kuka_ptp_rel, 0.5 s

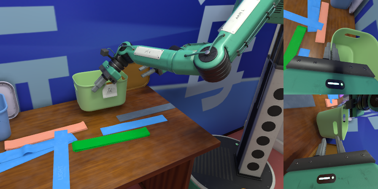R joints 6 -4 -42 85 -1 -24 91, 549 171 148, 70 61 -37, 28 24 93, 29. L joints 31 37 -45 81 0 -69 -98, 700 412 147, 57 46 -69, 66 -75 4, 3. Torso joints 805. Camera 313 1194 593, 20 -86 -48, -97 -25 5

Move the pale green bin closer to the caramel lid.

R: PTP_REL {A1 0.05, A2 -0.03, A3 0.01, A4 -0.10, A5 0.02, A6 0.01, A7 0.00}
L: PTP_REL {A1 -3.95, A2 -0.78, A3 -1.48, A4 4.34, A5 -3.91, A6 -3.23, A7 4.41}
L: GRIP(0.4)
